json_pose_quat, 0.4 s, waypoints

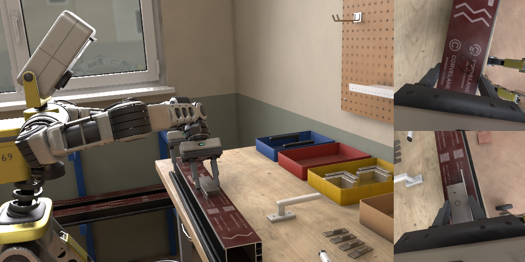R 471 -309 76, -2 -56 -83, -100 3 0, 43. L 478 -49 44, -1 -33 -94, -100 4 0, 78. Camera 216 -1276 476, 23 94 -24, 96 -25 -7
{"right": {"position": [0.471, -0.309, 0.076], "rotation": [0.213, 0.664, -0.687, 0.204], "gripper": 0.043}, "left": {"position": [0.478, -0.049, 0.044], "rotation": [0.122, 0.684, -0.709, 0.118], "gripper": 0.078}}

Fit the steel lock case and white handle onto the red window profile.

{"right": {"gripper": 0.058}, "left": {"position": [0.478, -0.050, 0.045], "rotation": [0.123, 0.684, -0.710, 0.116], "gripper": 0.068}}
